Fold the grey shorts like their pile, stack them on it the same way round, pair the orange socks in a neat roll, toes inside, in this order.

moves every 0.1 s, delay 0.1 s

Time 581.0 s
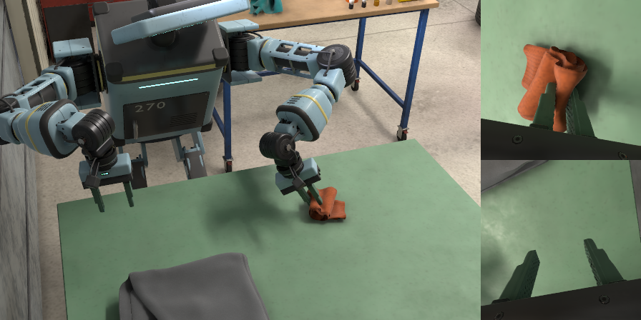C537 R431737522511599502402511485058e360701558 L553773564551586498414551504015e569699624

L485501500500498501500e493498492
L486500500e494500493
L487500501500498501500e495501494
L488500501500498501500e495499495
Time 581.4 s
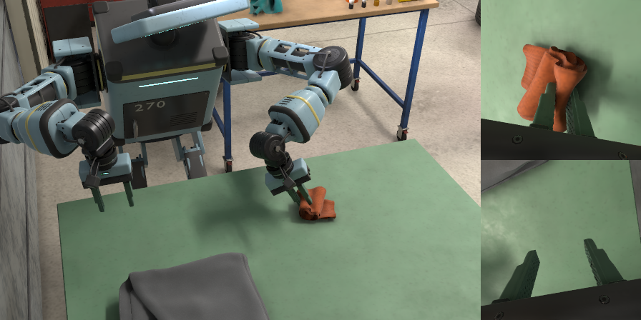C537 R431737522511599502402511485058e360700558 L546773565550587500413550501015e565699620

L488500500500498501500
L489500500500498501500
L490499500500498501500
L493501501500498502500
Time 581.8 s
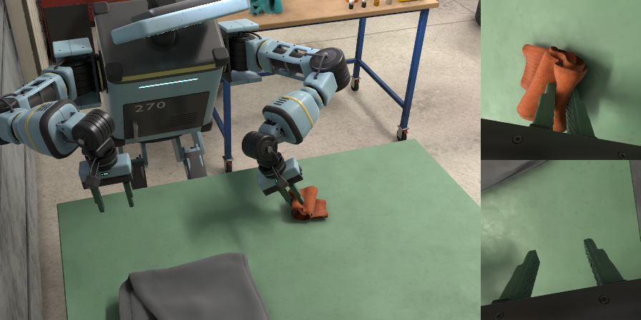C537 R431737522511599502402511485058e360701558 L541773565549587501413549499015e564698618

L495500500500499502500
L498499500500499504500
L501497500499499507500
L503496500499499511500
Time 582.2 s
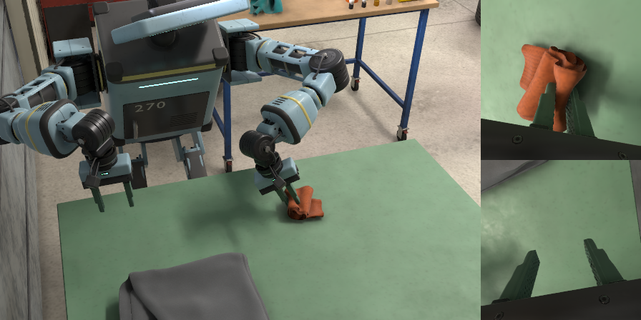C537 R431737522511599502402511485058e360701558 L539773565545589502411545497015e564699618

L504495500500500514500
L504495500500500515500
L504496500499499515500
L505496501499499515500
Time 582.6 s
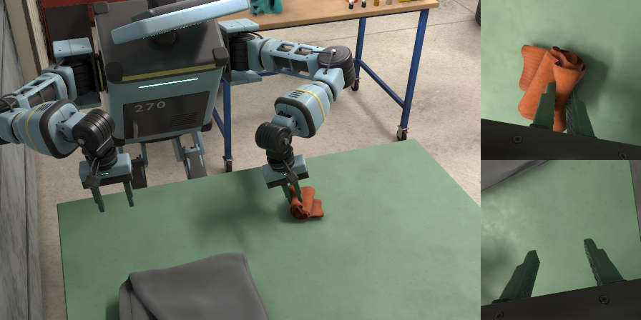C537 R431737522511599502402511485058e360701558 L541771565527596502404527496014e570700625

L506496501499499516500e513503519
L507497500499498517500
L508497500499498517500
L508498500499499517500
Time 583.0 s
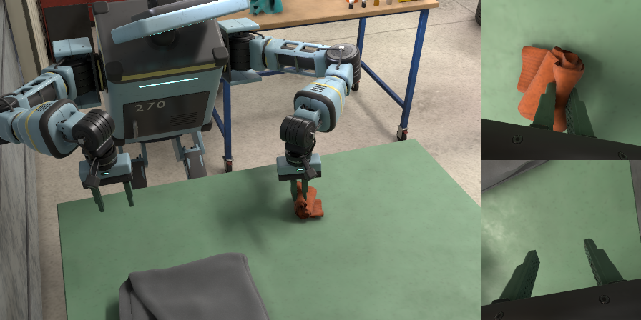C537 R431737522511599502402511485058e360700558 L543769565504600500400504493014e576702633

L507498500499499517500
L506498500499498517500
L506499501499498516500
L506500501498499515504
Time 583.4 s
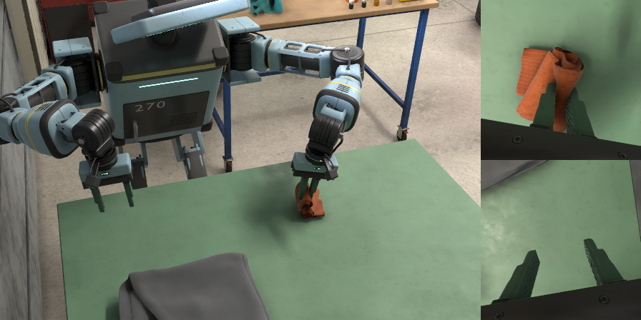C537 R431737522511599502402511485058e360700558 L547768565475597498404475490014e580708641

L506500500498499515500
L506501500499499515500
L506502500499499515500
L505502500498499515500e502508504
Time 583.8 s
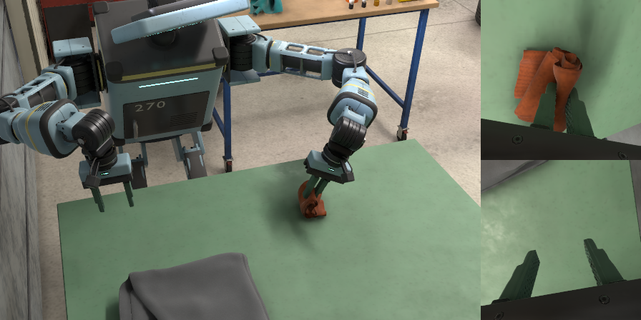C537 R431737522511599502402511485058e360700558 L549768565457590495411457490014e582711644

L505502500498499513500
L503501500499500507500
L501501500500500502500
hold
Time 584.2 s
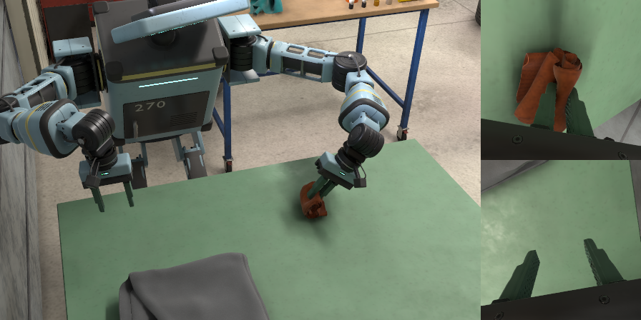C537 R431737522511599502402511485058e360700558 L551769565442581493420441490014e582714646

hold
hold
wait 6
L501500500500500503500
L503501500499500506500
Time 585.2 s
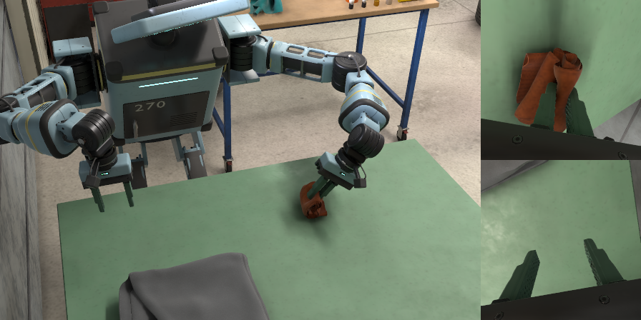C537 R431737522511599502402511485058e360700558 L551769565441581493420441490014e582714646

L504502500499500508500
L505502501499499510500
L505502500499499511500
L506501500499499511500
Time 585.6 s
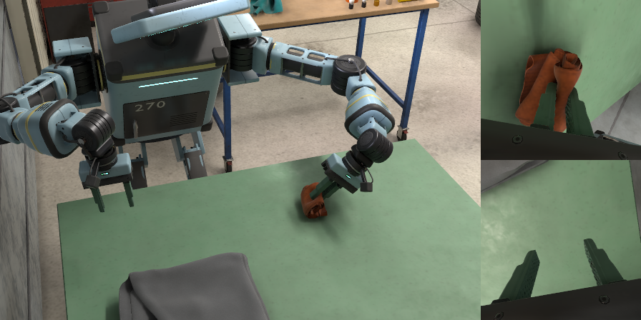C537 R431737522511599502402511485058e360700558 L553770565432572491428431490014e582717646

L505501500499500510500
L505501500498500509500
L504502500499500508500
L503501500499499507500
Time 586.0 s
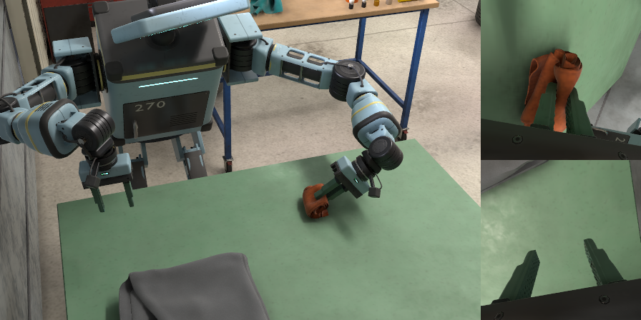C537 R431737522511599502402511485058e360700558 L556770565422561489439421492014e582721645

hold
L501500500500500502500
hold
L500501500500500500500
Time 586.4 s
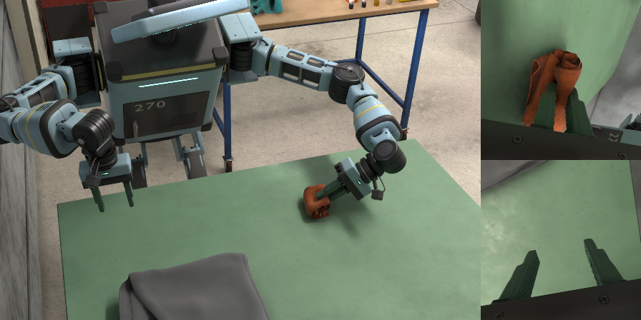C537 R431737522511599502402511485058e360700558 L556770565419557489444418492014e581723645

hold
hold
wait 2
L501500500
L501499500500500500510
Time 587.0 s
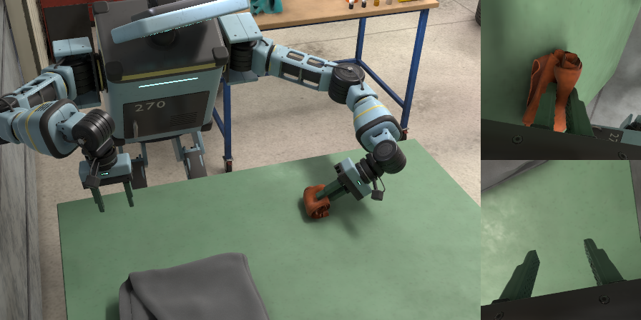C537 R431737522511599502402511485058e360700558 L556770566419557489443418492014e581723645

L501499500
L502499500500500500504
L502500500
L502499500500500500503
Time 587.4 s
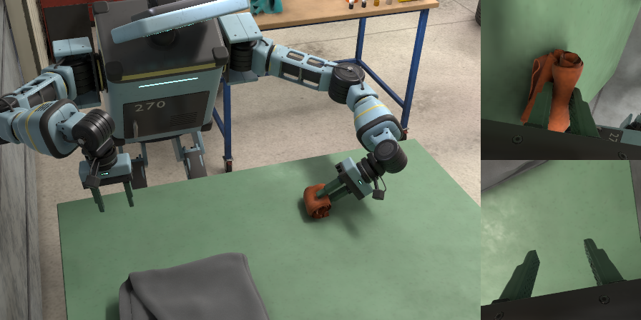C537 R431737522511599502402511485058e360700558 L557770566419557489443418492022e581723645

L502499500
L502499500500500500504
L502499500
L503498500500500499503
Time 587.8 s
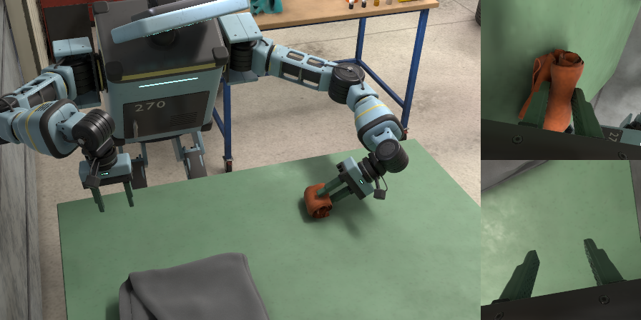C537 R431737522511599502402511485058e360700558 L558770566419557489443418492029e581723644

L503498501
L503498501500500499504
L504498501500500498500
L505497500500500498504
